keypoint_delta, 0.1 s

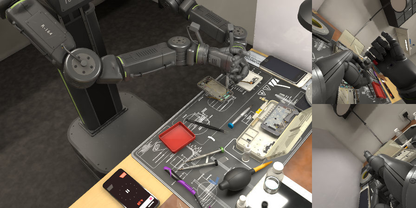R 199 601 702, 94 4 34, 34 1 -94, 0, tips 45 84 65, 19 39 47, 4 37 44, -10 35 39, -24 37 53. L 138 676 678, -72 0 -70, -70 0 72, 3, tips 14 -27 91, 15 -49 92, 6 -37 62, -8 -33 55, -18 -33 50. Base. Camera 763, -8 75 66, 99 11 0

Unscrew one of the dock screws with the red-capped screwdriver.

R500500500500500500500500500t500500500i500502499m500502499r500501499l500501499 L500500500503500497497500503t500497500i501503500m500500500r500500500l500500499 B500500500
